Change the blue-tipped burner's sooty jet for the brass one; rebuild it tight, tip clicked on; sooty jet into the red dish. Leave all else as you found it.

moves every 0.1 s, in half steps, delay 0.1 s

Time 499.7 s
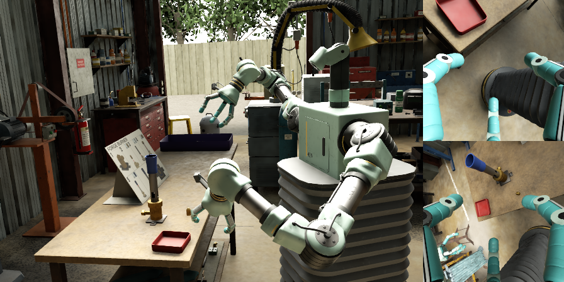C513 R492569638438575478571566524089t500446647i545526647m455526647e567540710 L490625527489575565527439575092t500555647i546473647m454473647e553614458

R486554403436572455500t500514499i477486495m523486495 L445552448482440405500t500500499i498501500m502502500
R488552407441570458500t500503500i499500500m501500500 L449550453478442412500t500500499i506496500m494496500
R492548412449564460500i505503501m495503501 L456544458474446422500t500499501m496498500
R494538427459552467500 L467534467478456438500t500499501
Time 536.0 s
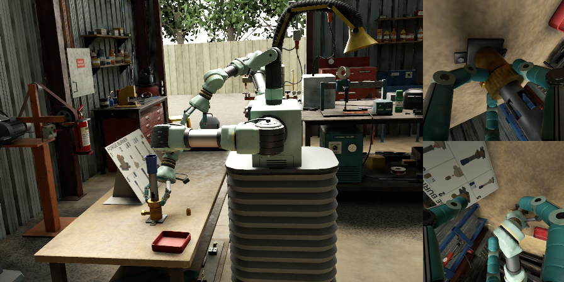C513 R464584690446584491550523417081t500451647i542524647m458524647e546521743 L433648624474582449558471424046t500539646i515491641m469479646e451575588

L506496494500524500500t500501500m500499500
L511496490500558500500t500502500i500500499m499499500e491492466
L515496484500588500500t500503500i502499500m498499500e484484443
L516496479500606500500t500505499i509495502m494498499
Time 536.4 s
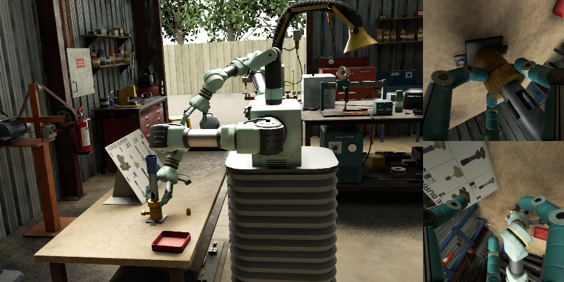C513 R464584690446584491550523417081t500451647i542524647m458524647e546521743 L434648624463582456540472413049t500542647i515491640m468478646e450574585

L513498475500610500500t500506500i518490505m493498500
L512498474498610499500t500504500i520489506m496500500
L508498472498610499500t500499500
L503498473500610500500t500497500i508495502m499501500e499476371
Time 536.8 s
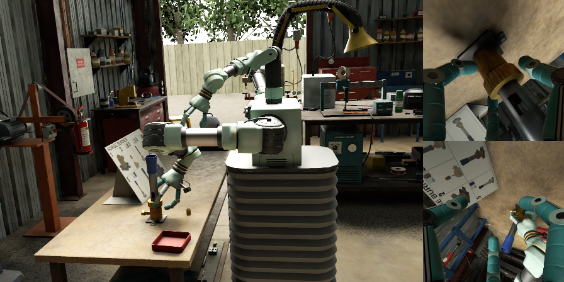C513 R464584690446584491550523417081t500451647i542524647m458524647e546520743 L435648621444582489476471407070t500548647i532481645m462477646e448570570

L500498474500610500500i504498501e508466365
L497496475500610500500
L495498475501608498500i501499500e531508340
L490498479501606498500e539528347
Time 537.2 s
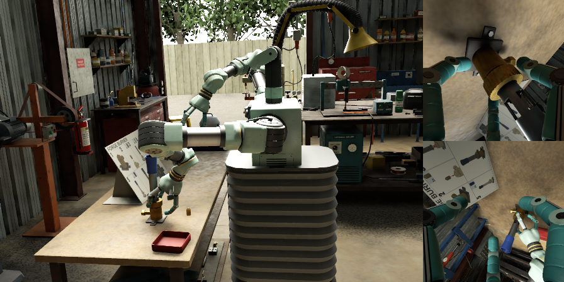C513 R464584690446584491550523417081t500451647i542524647m458524647e546520743 L435648617449582526423471444072t500545647i538478647m462478646e448564547

L486498481501598498500e537518383
L486496489503578499500e525494435
L489494495504556500500e511472479
L492496497503542499500e502462504
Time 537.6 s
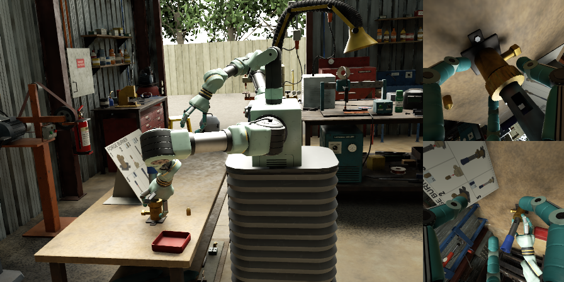C513 R464584690446584491550523417081t500451647i542524647m458524647e546521743 L434648615472582549404472493073t500545647i538478646m461478646e454567525

L494496498500536500500e497452519
L495498497500536500500
L495498497500536500500e494448539
L493496496500532500500
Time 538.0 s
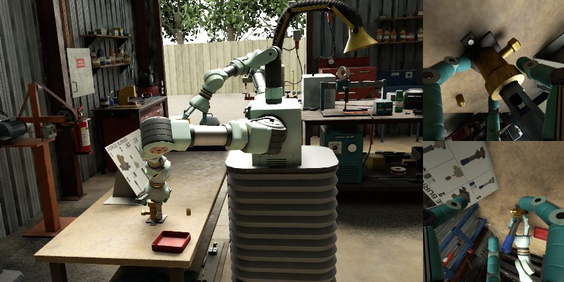C513 R464584690446584491550523417081t500451647i542524647m458524647e546520743 L433648615485582555405472516073t500545647i538478646m461478646e455559527

L492496497502530501500
L496496500502528501500
L498498499500530500500
L498498499500530500500
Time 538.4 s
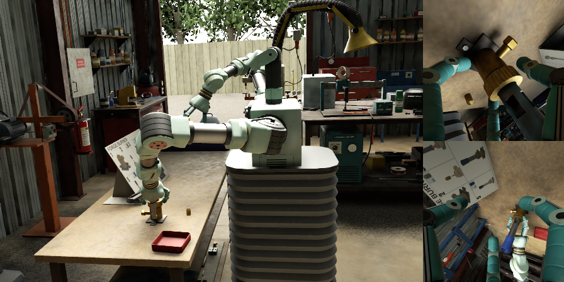C513 R464584690446584491550523417081t500451647i542524647m458524647e546521743 L431648615495582557410471533073t500545647i538478646m461477646e454556529

L498498499500530500500e500562481
L498498499500530500500
L496498500500538500500e497562498
Re496500500 L490496501500554500500e492570516
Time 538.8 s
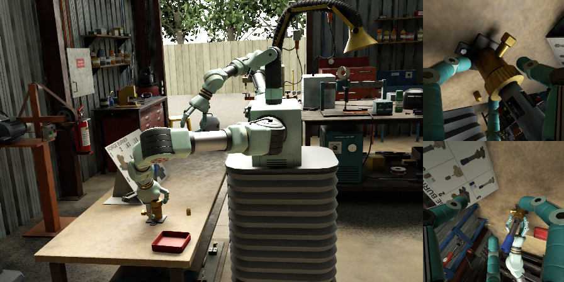C513 R464584690446584491550523417081t500451647i542524647m458524647e546521743 L431648615505582557418472549073t500545647i538478646m461477646e454566525

L486498503500570500500e486578536
L484498506502584501500e476570570
L486500510501594498500e471552605
L491496511501582498500
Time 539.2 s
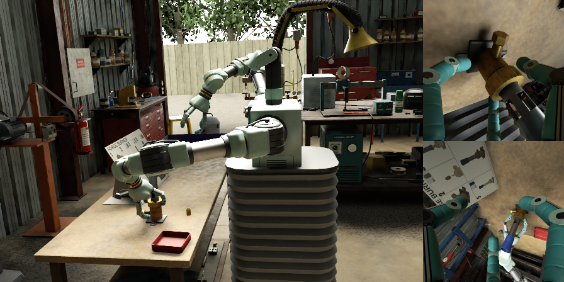C513 R464584690446584491550523417081t500451647i542524647m458524647e546521743 L428648615529582549446472579073t500545647i538478646m461477646e452578531

L499494509501550498500
hold
hold
hold
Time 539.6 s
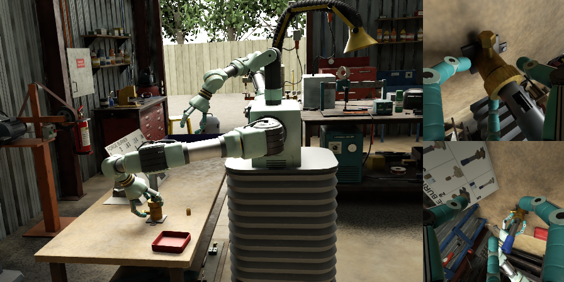C513 R464584690446584491550523417081t500451647i542524647m458524647e547521743 L428648617543582539471472591073t500545647i538478646m461477646e449581544

hold
hold
hold
hold
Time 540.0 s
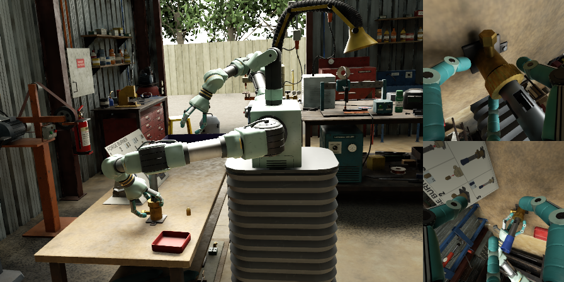C513 R464584690446584491550523417081t500451647i542524647m458524647e547521743 L428648616542582539471472591073t500545647i538478646m461477646e449580544

hold
L504498498
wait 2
Lt500495500i496503500m504502500
L502498497500498500500
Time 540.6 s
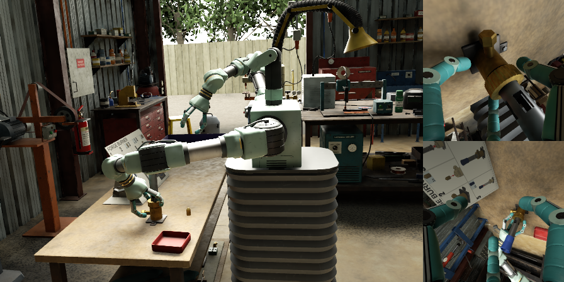C513 R464584690446584491550523417081t500451647i542524647m458524647e547521743 L428648617542582539471472592073t500544647i538478646m461477646e449581544

L502498497500496500500t500495500m504502500
L504498498502492501500t500499500i499500500m500501500
L505498496502484501500t500485496i482510494m518511495
L507498493500472500500t500471489i466520483m535521484
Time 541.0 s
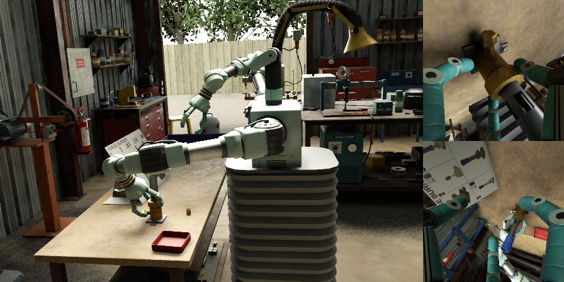C513 R464584690446584491550523417081t500451647i542524647m458524647e547521743 L428648616541582540468471590065t500540647i534480646m464478646e449581543

L511498490500448500500t500462482i458524472m545527472
L512498484499428502500t500467486i476514485m537526479
L516498486500418500500t500475491i489504496m527525487
L518496487502418501500t500482494i497497501m517523492
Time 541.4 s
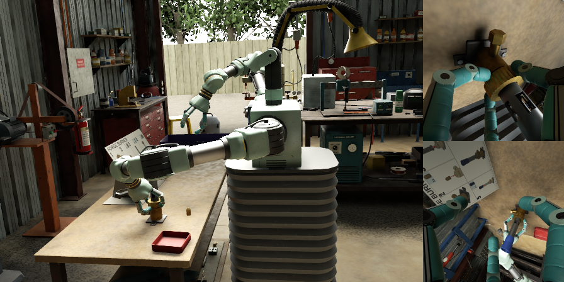C513 R464584690446584491550523417081t500451647i542524647m458524647e547521743 L429648616526582550441472576042t500536645i514494638m472476644e452582532

L518496490502422501500t500488497i504494503m508519497
L519496493501426503500t500495499i511490505m501515499e522494455
L518498497500428500500t500497500i514490505m499511500e520514465
L518498502502430501500t500498500i513494504m499507500e516530479
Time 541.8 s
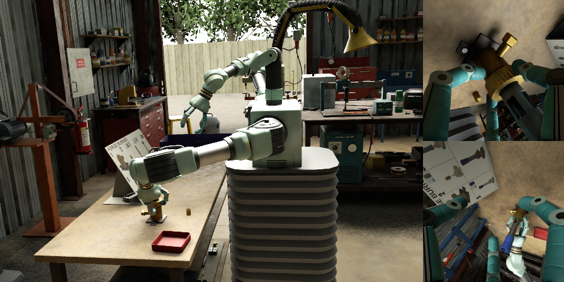C513 R464584690446584491550523417081t500451647i542524647m458524647e546521743 L431648615500583556413472540051t500538646i520487643m467479646e457580520

L517498504502428501500i507498501m501507499
L517496506502424501500t500492498i498503499m506510498
L517496511500416500500t500486496i488507496m514514495
L514496511502422501500t500478493i479512491m524520490
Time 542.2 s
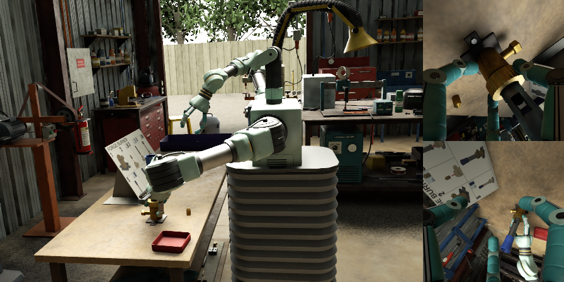C513 R464584690446584491550523417081t500451647i542524647m458524647e546521743 L434648615475582551404472499057t500539646i527485645m466479646e459585517

L510496511502438501500t500480494i484509493m522519491
L507496507502454501500t500480494i492505497m519520492e483510546
L507496507500460500500t500485497i504498503m510518496e475482546
L508496510500464500500t500489498i508495504m505516498e462426566
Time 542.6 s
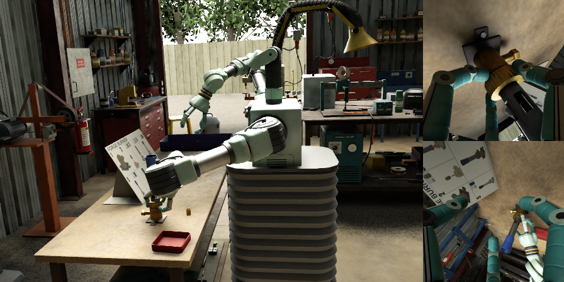C513 R464584690446584491550523417081t500451647i542524647m458524647e546521743 L435648616458582539411472463044t500537646i514492640m470478645e457590523

L510496511500462500500t500492499i510493504m502512499e452366597
L506498509499458502500t500493499i510494504m500509500e457336622
L505496508499456502500t500494499i508496502m500506500e472374622
L502496508497452501500t500494499i506497502m499505500e484434604
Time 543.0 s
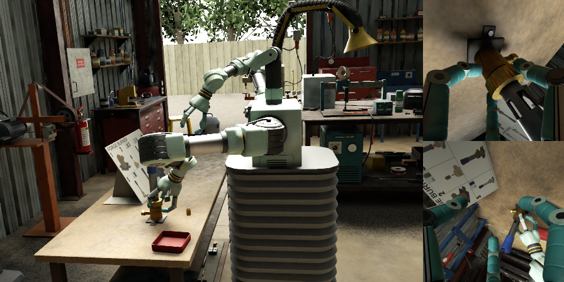C513 R464584690446584491550523417081t500451647i542524647m458524647e546521743 L436648617450582528423472443054t500540647i524486645m469479646e450572538

L502496511498442499500t500495499m499505500
L502498515498426499500
L503498518500416500500t500494499i500500499m501507500e498512618
L502498520498410499500t500493498i498501499m503508499
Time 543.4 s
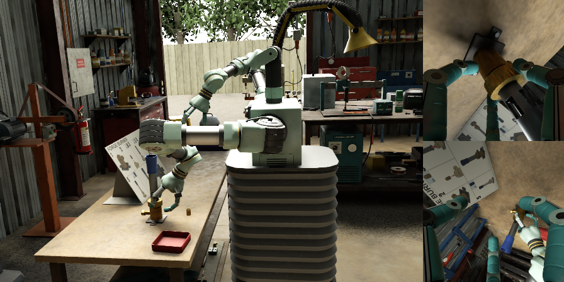C513 R464584690446584491550523417081t500451647i542524647m458524647e546520743 L436648619443582507450472418058t500539647i528484646m467479646e447565556

L499496521498410499500t500492498i497502499m504509498
L497496519498408499500t500491498i496502499m506509498
L494496517500410500500t500488498i495503499m507510498
L492496516500410500500
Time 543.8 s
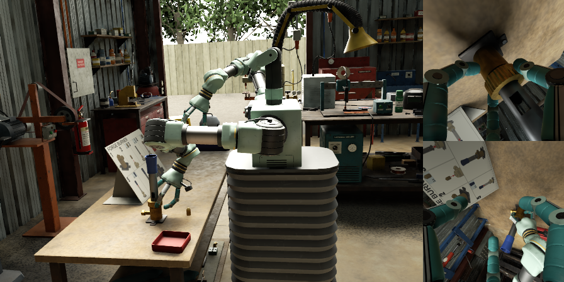C513 R464584690446584491550523417081t500451647i542524647m458524647e546521743 L435648622449582475501471404055t500540647i525485645m467480646e448567575

L489496514500410500500t500490498i499501500m505509498
L487496513500412500500t500492499i502499501m503508499
L492498509500434500500t500493498i504497501m502506499
Lt500494498i505497501m501505499
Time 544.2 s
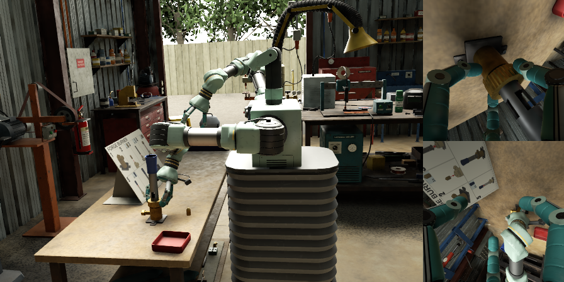C513 R464584690446584491550523417081t500451647i542524647m458524647e546521743 L434648624469582452551472419054t500540647i524486645m467480647e451572586

Lt500495499i505497501m501504500
Lt500494499i503499500m503504499
Lt500491498i498502499m507506498
Lt500490498i494503498m509507497
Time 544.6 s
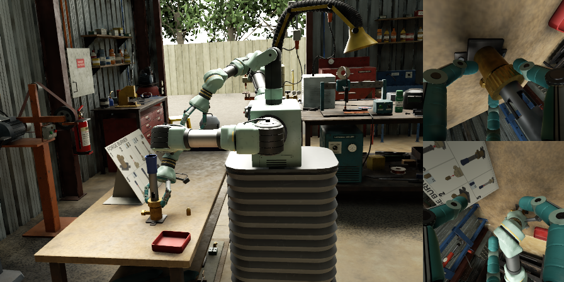C513 R464584690446584491550523417081t500451647i542524647m458524647e546521743 L434648624473582449558472424059t500540647i528484646m465480647e451575588

L501496498500504500500t500496499i498501499m504503499
L504496498500512500500t500501500i503498501m499500500
L509496494500540500500t500503500i505497501m497499500
L513496487500574500500t500504500i506496501m496499500
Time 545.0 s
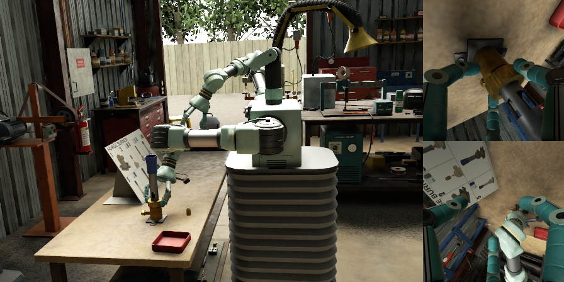C513 R464584690446584491550523417081t500451647i542524647m458524647e546521743 L434648624471582450555472421059t500540647i527485645m465479647e451575588

L515496481500598500500t500504500i505497501m496498500
L515498476500608500500t500504500i509495501
L513498475500608500500m499499500
L510498473500608500500t500500499
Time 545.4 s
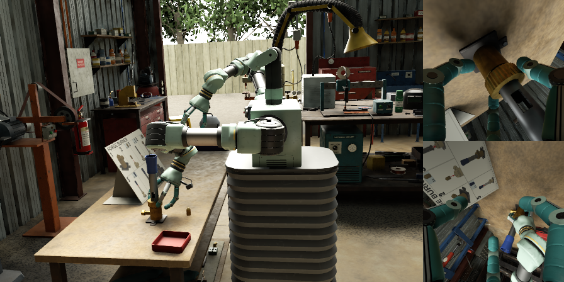C513 R464584690446584491550523417081t500451647i542524647m458524647e546521743 L435648622448582475502471404071t500546647i534480646m461478647e449570578

L504498474500608500500t500499500
L502498475500608500500e501478368
L497498475500608500500t500499500e511474360
L496496473500608500500e523482353
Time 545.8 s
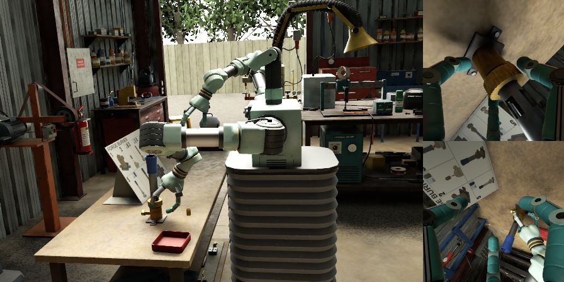C513 R464584690446584491550523417081t500451647i542524647m458524647e546521743 L436648619444582512441471424073t500545647i538478646m461478647e447567557

L492498476501608498500e534510343
L490498479501606498500e538514363
L486498484501592498500e530492412
L487496491503572499500e518466461
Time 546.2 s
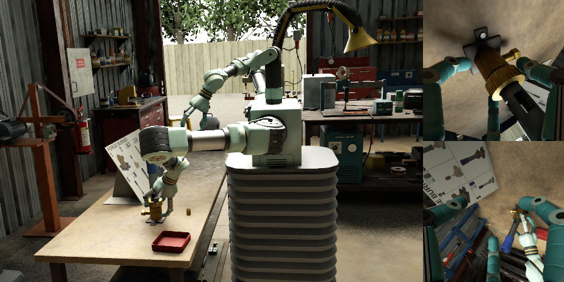C513 R464584690446584491550523417081t500451647i542524647m458524647e546521743 L435648616464583543407471477072t500544646i538478646m461478647e452566531

L489496495503558499500e506446502
L492496497503552499500e498426537
L495496497500546500500e495416561
L495496497500536500500e494428565
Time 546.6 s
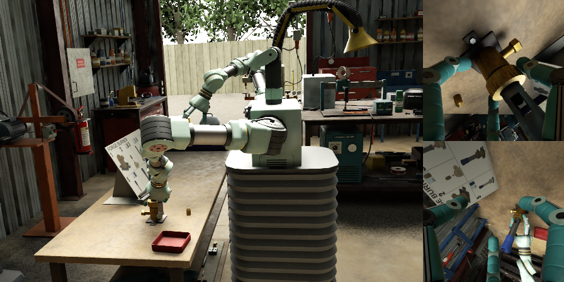C513 R464584690446584491550523417081t500451647i542524647m458524647e546521743 L433648615483582554405472512072t500544646i538478646m461478647e454558528

L494496498502524501500e495454552
L492496502501516503500
L496498502501516503500e498542473
L501498498500516500500e503572440
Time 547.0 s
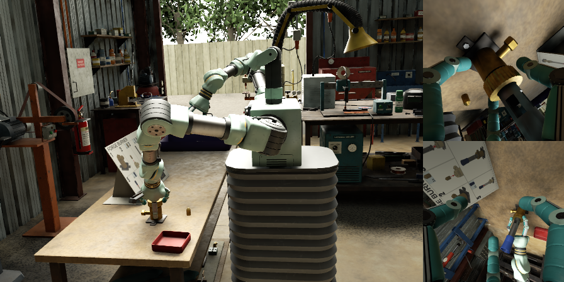C513 R464584690446584491550523417081t500451647i542524647m458524647e546521743 L431648615490582556408471526072t500544646i538478646m461477647e454548537

L502498494501518498500
L502496494501518498500
L501498498500518500500
L500498500500518500500
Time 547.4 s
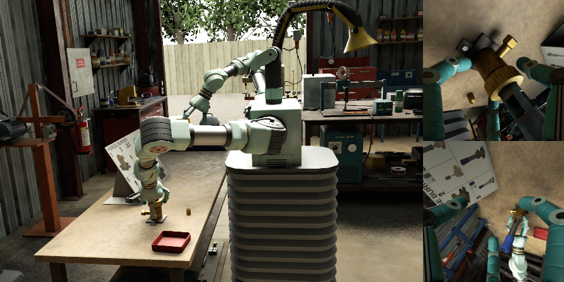C513 R464584690446584491550523417081t500451647i542524647m458524647e546521743 L431648615497582557411472536072t500544646i538478646m461477647e454559528

L500498500500518500500e499540490
L498496499500518500500
L498498499502516501500
L499498497502512501500e498528499
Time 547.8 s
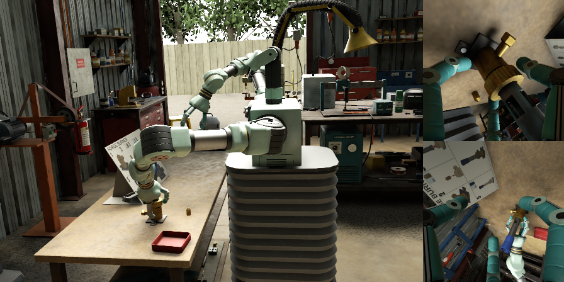C513 R464584690446584491550523417081t500451647i542524647m458524647e546521743 L431648615504582557416472546072t500544646i538478646m461477647e454564526

hold
hold
L503496499
hold
Lt500497500i497501500m503502500
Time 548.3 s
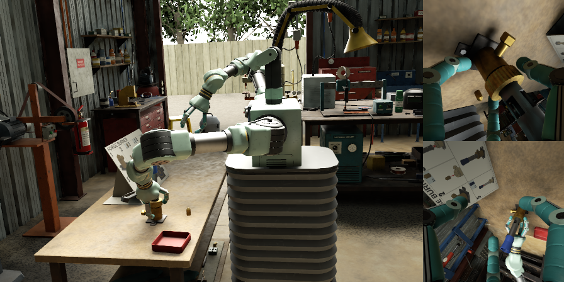C513 R464584690446584491550523417081t500451647i542524647m458524647e546521743 L431648615506582557418471549072t500544646i538478646m461477647e455567525

L503498499500498500500t500495500i496502500m504503500
Lm504503500
L503496499500496500500t500495500i496503500m500501500
L503496499500494500500t500492498i489506497m512507497
L506498499500484500500t500477493i472516488m530518488
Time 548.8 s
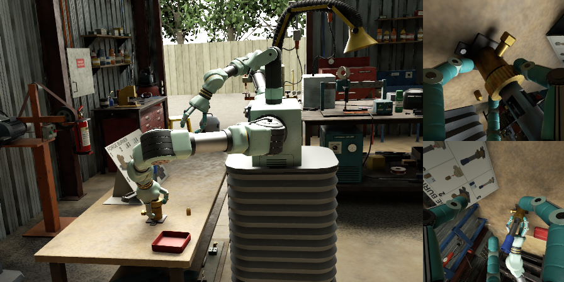C513 R464584690446584491550523417081t500451647i542524647m458524647e546521743 L431648615505582557417471548065t500540647i534480646m464479647e455567525

L508498498500474500500t500466485i461523476m544526474
L509498496499466502500t500469487i472516483m537525479
L510498495499462502500t500476491i491505496m526524486e498460518
L512498496500462500500t500483494i499499501m514522493e500476507
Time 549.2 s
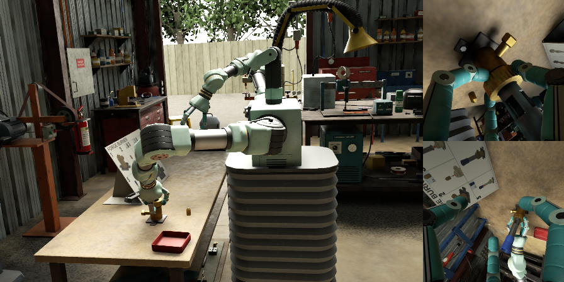C513 R464584690446584491550523417081t500451647i542524647m458524647e546521743 L431648615497582557412471537043t500536646i514493639m473476644e455562526

L514498497500462500500t500490497i506495504m505519497e502510494
L514498497500460500500t500494499i511492505m499516499e504540479
L514500500500450500500t500496499i512493504m497512500e506578468
L514498504500438500500t500497500i510495503m497507500
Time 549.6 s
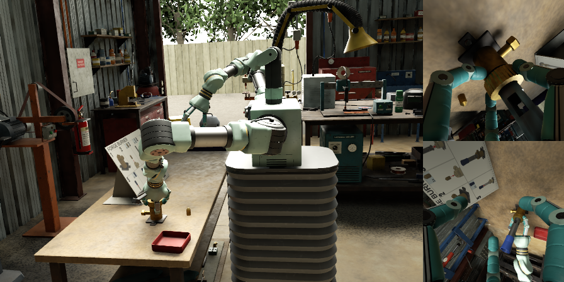C513 R464584690446584491550523417081t500451647i542524647m458524647e546521743 L433648615484582555405472516049t500539646i519488643m470479646e455562525

L515496507500426500500
L513496513502416501500t500491498i498501499m505509498
L514494516502414501500t500485496i489506496m514514495e471524579
L513496518502420501500t500481494i483510493m520518492e462454616
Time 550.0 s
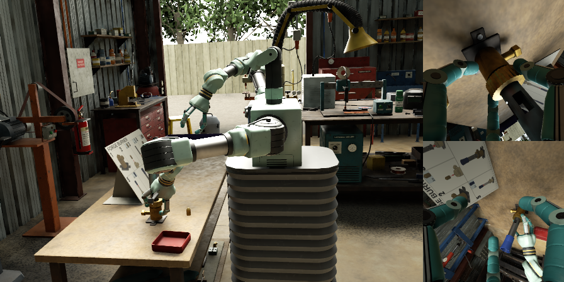C513 R464584690446584491550523417081t500451647i542524647m458524647e546520743 L435648616464583543407472476058t500539646i528484645m466479646e454575525

L509496515502428501500t500482495i488507495m518518493e464412641
L507496514499428502500t500486496i498502499m511516495e473426642
L506496516499420502500t500490498i508495504m503514498e483468634
L505496518497412501500t500493499i512493505m499511499e491498632
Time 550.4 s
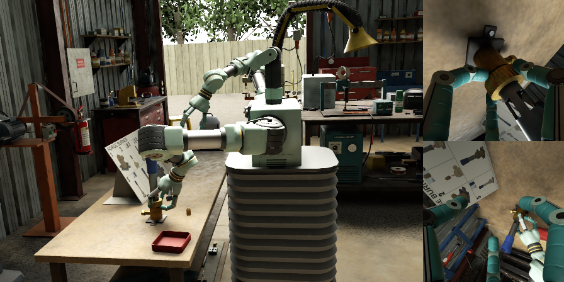C513 R464584690446584491550523417081t500451647i542524647m458524647e546520743 L436648618448582523429472436045t500539646i514492640m471479646e448566546

L503496518497406501500t500495499i511493504m498508500e499512625
L499496521497406501500t500497499i509495502m498506500e503512614
L494496520499406502500t500496499i504498501m499507499
L491496518500406500500t500491498i498501499m504509498
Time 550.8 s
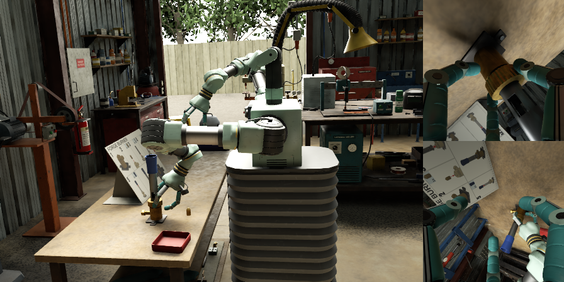C513 R464584690446584491550523417081t500451647i542524647m458524647e546521743 L436648621444582491474472408057t500540646i526484645m468480646e448567568

L490498515500406500500t500484496i489506496m512513495
L489496514498406499500t500475492i480512490m522518490
L487496513498406499500t500475492i482511491m523519490e516538560
L489494510500424500500t500480494i493505497m518519492e513536544
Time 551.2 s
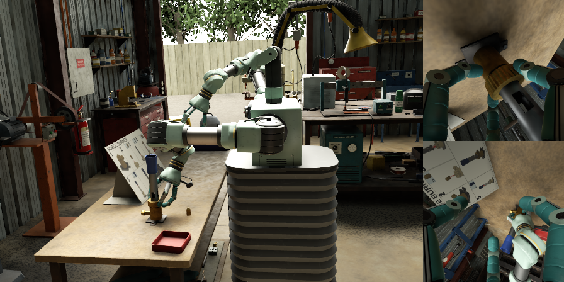C513 R464584690446584491550523417081t500451647i542524647m458524647e546520743 L435648623458582461529471409049t500539646i518489641m468480646e450571583

L494490506500456500500t500486496i505497503m510516496e507524526
L499488502500484500500t500490498i511494505m504514498e504504509
Lt500493499i513492505m501511499
Lt500496499i510494503m500508499
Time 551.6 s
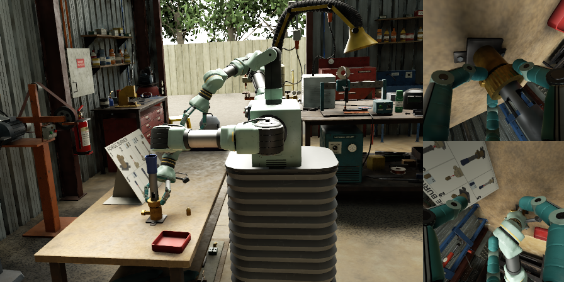C513 R464584690446584491550523417081t500451647i542524647m458524647e546521743 L433648624474582449558471424049t500539646i518490642m468480646e451575588

Li507496502m501506499
Lt500492498i499500500m508508498
Lt500486497i491505497m516512495
Lt500478493i480511491m526518489
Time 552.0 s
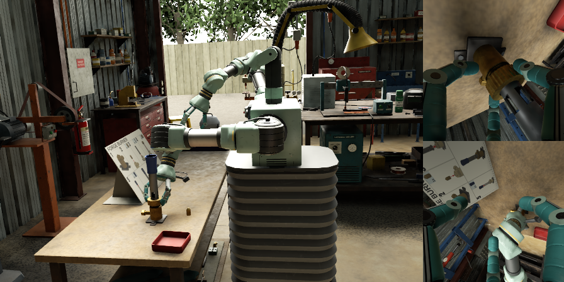C513 R464584690446584491550523417081t500451647i542524647m458524647e546520743 L434647624474582449558471424058t500539646i527484645m465481647e451575588

R503496499 Li483510492
R504494505500502500500 Lt500483495i495503498m516517493
R505492515499506502500 Lt500489497i507496504m507516496
R508492521501508503500 Lt500492498i511494505m502514498
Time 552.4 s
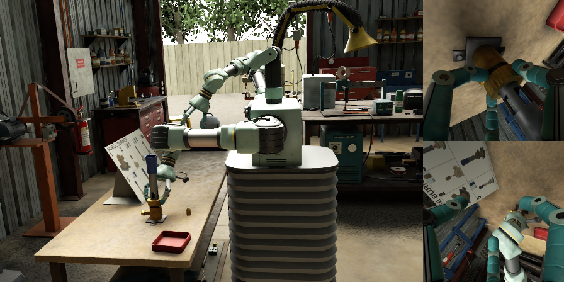C513 R464584690446584491550523417081t500451647i542524647m458524647e546520743 L433647624474582449558471424045t500538646i514492640m470479646e451574588

R511490528500510504500 Lt500495499i511494504m500510499
R513488532500510504500e530514509 Lt500497499i510495502m500507499
R516488539498514503500e536518511 Lt500495499i505497501m503506499
R516488541498516503500e537520512 L502496497t500490498i498501499m508509497
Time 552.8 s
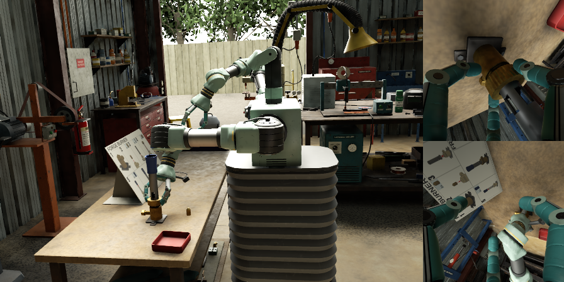C513 R465582696444582493545524414081t500451647i542524647m458524647e551523745 L433647624474582449558471424056t500540646i525485645m466481647e451575588

R519488545497516505500e540526516 Lt500483496i488507496m517514494
R519490548495516504500e541530517 Lt500475492i478513490m528520488
R524494548495516504500e543536518 Lt500478492i483509492m524520489
R524498548493518503500e542542520 Lt500484495i497502499m515518493
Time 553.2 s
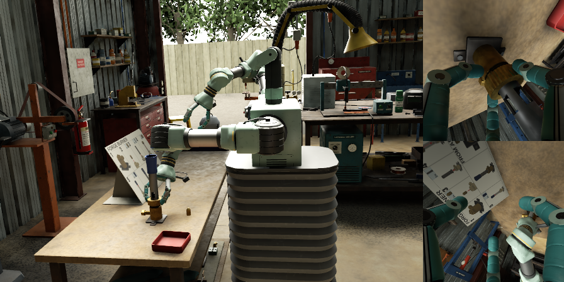C513 R468581704441581497536523409081t500451647i542524647m458524647e559528748 L433647624474582449558471424047t500538646i517490641m469479646e451574588

R525500547491518504500e540548519 Lt500489497i508495504m507516496
R525502542489516502500e540550519 Lt500493498i512493505m503514497
R524506537488514504500e534556517 Lt500495499i511493504m500510499
R523510531489514502500e526560519 Lt500497499i509495502m500507499
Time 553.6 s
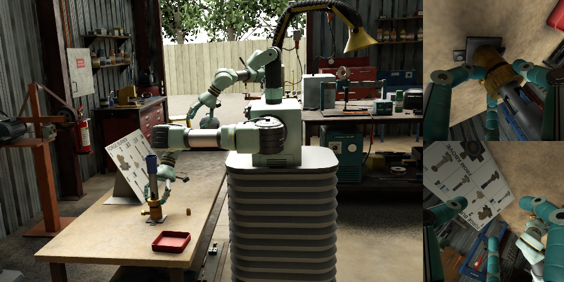C513 R472581713439580498526518405081t500451647i542524647m458524647e567536751 L433647624474582449558471424050t500539646i520489643m468479646e451575588

R518516523487512501500 Lt500494499i504498501m503507499
R515518514487508501500 Lt500489498i496503499m511510497
R510520506486506500500e504570519 Lt500482495i485508494m520515492
R506520499486502500500e491574518 Lt500477492i480512490m526519488
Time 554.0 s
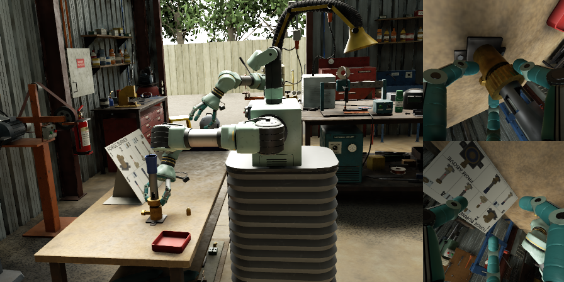C513 R475584718438578496519510402081t500451647i542524647m458524647e572548755 L433647624474582449558471424057t500539646i527485645m466480647e451575588

R499522490486500500500e479576518 Lt500481494i488507494m520519490
R494520484488496500500e468574517 Lt500482496i499501501m515519494
R492518476489494498500e458564514 Lt500487497i506496504m509517496
R487514468492490497500e449558513 Lt500490499i508495505m505514498
